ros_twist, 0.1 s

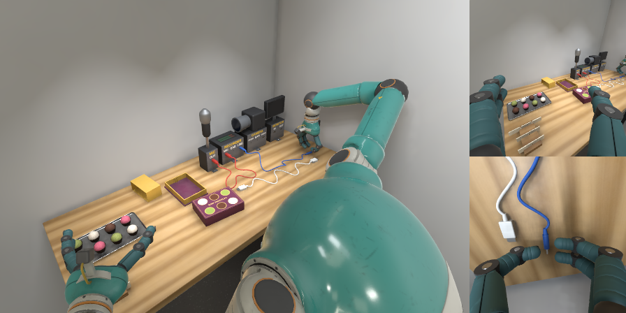R 356 -607 24, -2 -9 -100, 93 -37 1, 19, tips 0 -19 129, 12 17 130, -12 17 131. L 358 301 257, 77 -63 -7, -64 -77 -8, 126, tips 0 75 145, 12 -74 147, -12 -74 147. Base. Camera -73 439 669, 54 -65 -53, -78 -63 -2

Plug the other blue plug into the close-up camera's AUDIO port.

right_twist: {linear: {x: 0.002, y: 0.009, z: -0.004}, angular: {x: 0.00, y: 0.00, z: 0.00}}
right_gripper: {position: 0.019}
right_thumb: {thumb_x: 0.000, thumb_y: 0.000, thumb_z: 0.000}
right_index: {index_x: 0.000, index_y: 0.000, index_z: 0.000}
right_middle: {middle_x: 0.000, middle_y: 0.000, middle_z: 0.000}
left_twist: {linear: {x: 0.000, y: 0.000, z: 0.000}, angular: {x: 0.00, y: 0.00, z: 0.00}}
left_gripper: {position: 0.126}
left_thumb: {thumb_x: 0.000, thumb_y: 0.000, thumb_z: 0.000}
left_index: {index_x: 0.000, index_y: 0.000, index_z: 0.000}
left_middle: {middle_x: 0.000, middle_y: 0.000, middle_z: 0.000}
cmd_vel: {linear: {x: 0.000, y: 0.000}, angular: {z: 0.00}}
